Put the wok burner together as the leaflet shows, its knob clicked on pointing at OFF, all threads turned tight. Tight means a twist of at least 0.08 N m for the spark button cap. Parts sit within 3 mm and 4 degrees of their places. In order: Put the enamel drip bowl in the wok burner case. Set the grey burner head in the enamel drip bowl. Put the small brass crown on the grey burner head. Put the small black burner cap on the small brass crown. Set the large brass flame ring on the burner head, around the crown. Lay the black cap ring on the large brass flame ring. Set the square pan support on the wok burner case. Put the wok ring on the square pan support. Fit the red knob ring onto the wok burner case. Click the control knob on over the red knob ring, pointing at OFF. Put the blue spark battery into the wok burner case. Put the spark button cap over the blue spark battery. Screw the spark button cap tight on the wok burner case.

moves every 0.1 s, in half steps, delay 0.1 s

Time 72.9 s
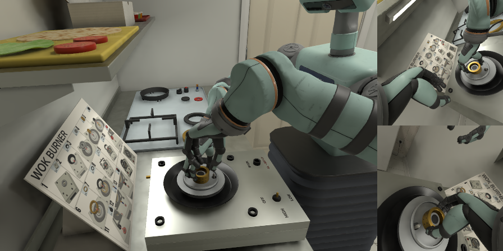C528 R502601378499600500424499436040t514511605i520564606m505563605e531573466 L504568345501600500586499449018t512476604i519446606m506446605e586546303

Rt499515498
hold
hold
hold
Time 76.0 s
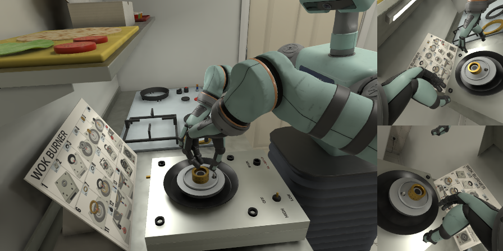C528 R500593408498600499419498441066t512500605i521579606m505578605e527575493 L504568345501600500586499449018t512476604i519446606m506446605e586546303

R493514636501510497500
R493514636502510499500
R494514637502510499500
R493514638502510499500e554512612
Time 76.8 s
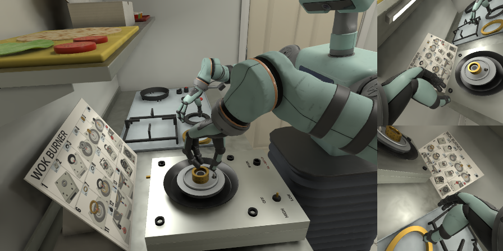C528 R496599468499600499411499454066t512500605i521579606m505578605e550578542 L504568345501600500586499449018t512476604i519446606m506446605e586546303

R493514636502510499500e583486575
R493514636502510499500e582482566
R493514636503510501500e580480553
R492514634503510501500e573480543
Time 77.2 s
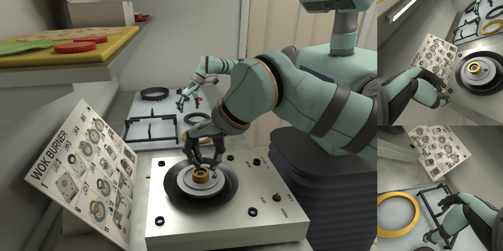C528 R494603498499600499408499460066t512500605i521579606m505578605e569575558 L504568345501600500586499449018t512476604i519446606m506446605e586546303

R494512633500510500500e566480534
R494512633500510500500e556486525
R494512633502510499500e544492516
R494514633502510499500e531496510
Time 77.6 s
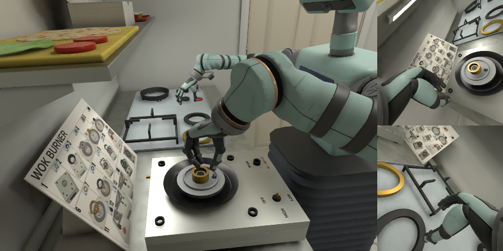C528 R492606528499600499406499467066t512500605i521579606m505578605e582571564 L504568346501600500586499449018t512476604i519446606m506446605e586546303

R492514634502510499500e524504505
R491514632503510501500e509512499
R493512631503510501500
R494514633500510500500
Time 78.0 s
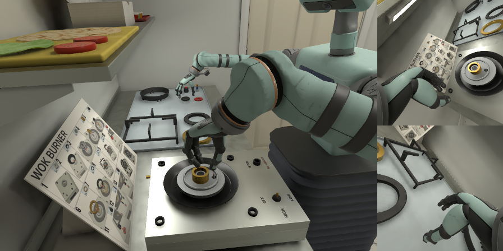C528 R490609558499600499404499474066t512500605i521579606m505578605e585572564 L504568346501600500586499449018t512476604i519446606m506446605e586546303

R494514626500510500500
R494512610502510499500
R494510589502508499500
R496506565502506499500
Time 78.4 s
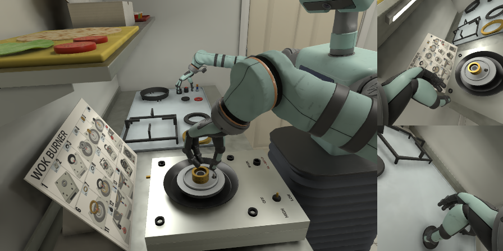C528 R489612583499600498402499480066t512500605i521579606m505578605e578574562 L504568346501600500586499450018t512476604i519446606m506446605e586546303

R497502539
R500500516
R502498503
hold
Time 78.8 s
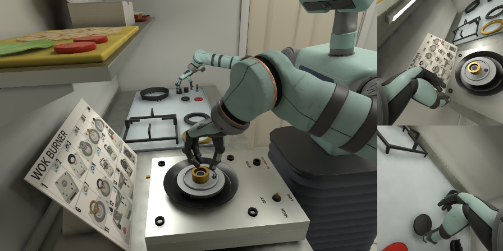C528 R489613589500600499402499482066t512500605i521579606m505578605e575573561 L504568346501600500586499449018t512476604i519446606m506446605e586546303

hold
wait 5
R502496496
R501496495
hold
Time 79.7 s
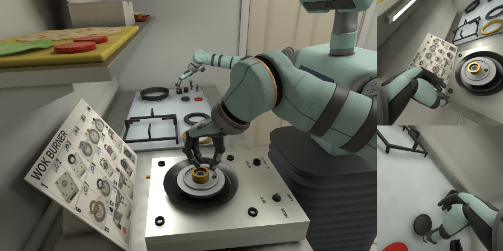C528 R489613589500600499402500482066t512500605i521579606m505578605e575574561 L504568346501600500586499449018t512476604i519446606m506446605e586546303

hold
R503508498
R502520499
R502532499
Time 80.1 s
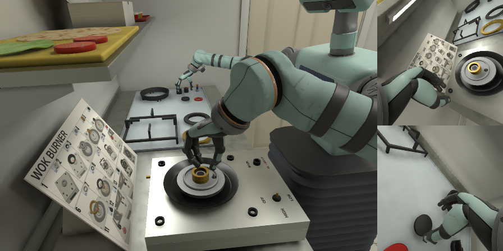C528 R489615588500600499402500482066t512500605i521579606m505578605e575575560 L504568346501600500586499450018t512476604i519446606m506446605e586546303

R502540499503502501500
R503540501
R503534501
R503524498
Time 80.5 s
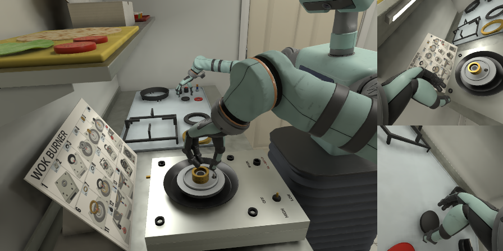C528 R488624589500600500402500483066t512500605i521579606m505578605e574579559 L504568346501600500586499449018t512476604i519446606m506446605e586546303

R503512498
R502504499
R502500499
hold
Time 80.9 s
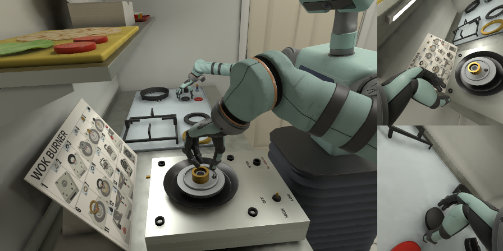C528 R488627589500600500402500483066t512500605i521579606m505578605e574580558 L504568346501600500586499450018t512476604i519446606m506446605e586546303

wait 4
Rt500504500i499497500m500495501
R503496501
Rt500504500m500496500
Ri500497500
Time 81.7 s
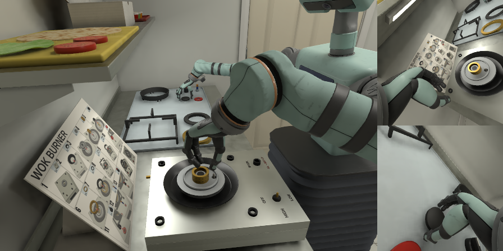C528 R489627589500600500402500483059t512503605i520576606m505574606e574580558 L504568346501600500586499450018t512476604i519446606m506446605e586546303

R502496499t500499500i500502500
Rt500504500i500499500m500498500
Rt500502500m500497500
Rt500504500m500495500
Rt500504500i500498500m500495500
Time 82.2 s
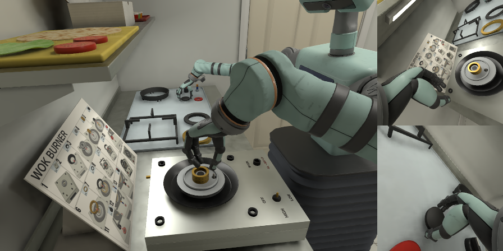C528 R488627589500600500402500483054t512507605i520575606m505570605e574580558 L504568346501600500586499449018t512476604i519446606m506446605e586546303

Ri500497500m500495500
Rt500499500m501500500
Ri500497500
Ri500497500m500501500
hold
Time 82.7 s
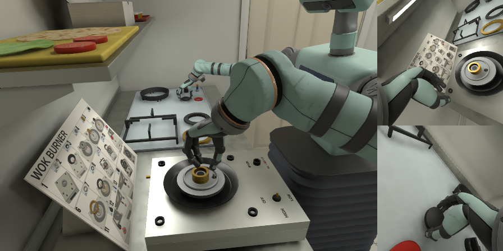C528 R488627589499600500402500483051t512507605i520571606m506569605e574580558 L504568346501600500586499450018t512476604i519446606m506446605e586546303

Ri500497500
Ri500496500
hold
Rt500501500i500500499m500499500
Rt501507499i500499499m500496499
Rt501513499i500496499m500494498
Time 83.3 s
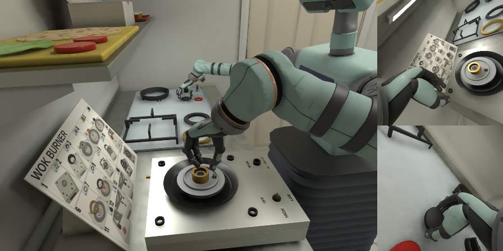C528 R488627589500600500402500483049t512507605i520568605m505569605e574580558 L504568346501600500586499450018t512476604i519446606m506446605e586546303

Rt501513499i500494500m500494499
R502492499t500514499i500491500m500492499
R502488499
R503480498m500492499
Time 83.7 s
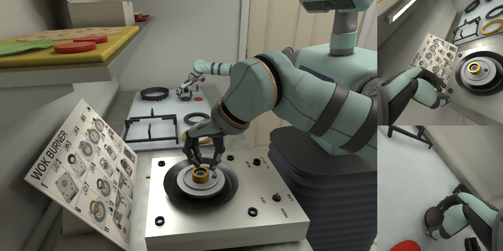C528 R488627589500600500402500483046t513509604i520567606m505567605e573580558 L504568346501600499586499450018t512476604i519446606m506446605e586546303

R503474494
R503472477
R506468455
R507470424
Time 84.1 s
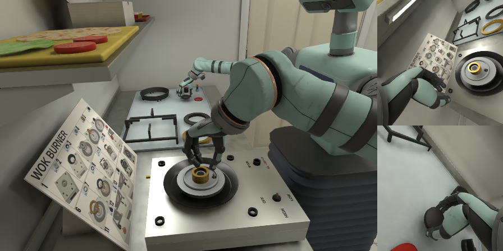C528 R488623586500600501402500483046t512509605i520567606m505567605e578578561 L504568346501600499586499450018t512476604i519446606m506446605e586546303

R510476397
R511476380t502515498i499493499
R512476373
R510476369
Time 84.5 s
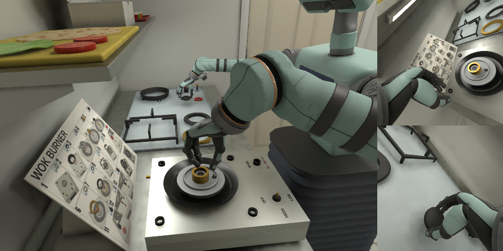C528 R490618563499600501401500483046t513509605i520567606m505567605e586575564 L504568346501600499586499450018t512476604i519446606m506446605e586546303

R510476369
R511476371e482498497
R511476371e469506490
R510476369e457510486
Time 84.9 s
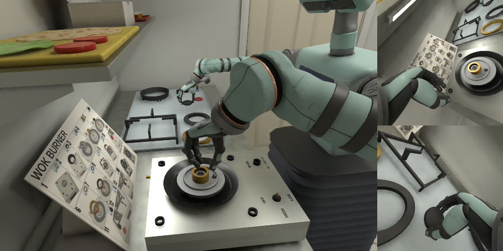C528 R492614534500600501401500483046t513509604i520567606m505567606e583573564 L504568346501600499586499450018t512476604i519446606m506446605e586546303

R510474369e447514480
R511476371e437518472
R511476371e427522462
R511474371e419524452
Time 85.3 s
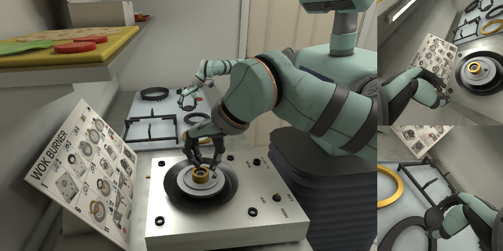C528 R494609506499600501401500483046t513509604i520567606m505567606e570577558 L504568346501600499586499450018t512476604i519446606m506446605e586546303

R509474372e415522441
R509476372e412518428
R511476371e412514420
R512476373t500515499
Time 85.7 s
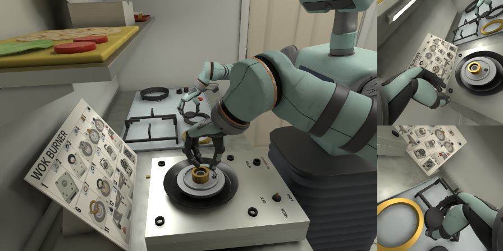C528 R496605477499600501402500483046t513509604i520567606m505567606e551581542 L504568345501600499586499450018t512476604i519446606m506446605e586546303

R512476373
R512476373
R510476374
R510476374e448488382
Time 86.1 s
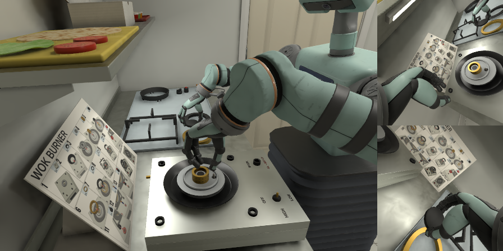C528 R498601449500600501402500483046t513509605i520567606m505567606e534578519 L504568345501600499586499450018t512476604i519446606m506446605e586546303

R513476375e460486380
R513476375e470480381
R511476376e481476379
R511476376e492476379
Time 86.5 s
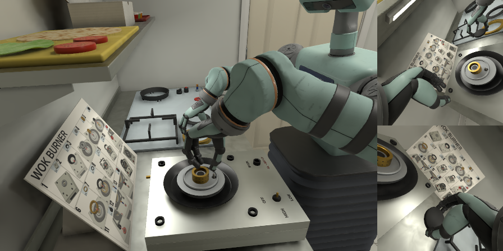C528 R500596420499600501402500483046t513509605i520567606m505567606e527573492 L504569345501600500586499450018t512476604i519446606m506446605e586546303

R510476378
R511478387
R509480400
R507484417
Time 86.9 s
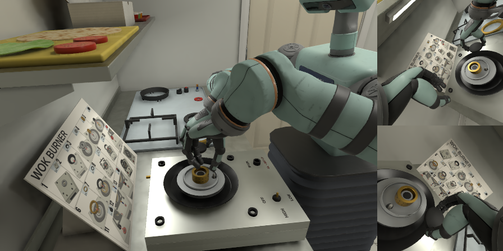C528 R502592393500600502402500483046t513509605i520567606m505567606e529566467 L504569345501600500586499450018t512476604i519446606m506446605e586546303

R505488437
R503494457
R503500473
R502500487
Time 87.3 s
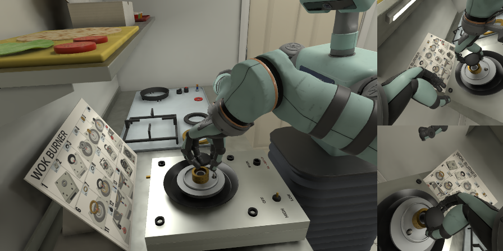C528 R503591380499600501402500483046t513509605i520567606m505567606e533563456 L504568345501600500586499450018t512476604i519446606m506446605e586546303

R501498497
R501496502
hold
hold
hold
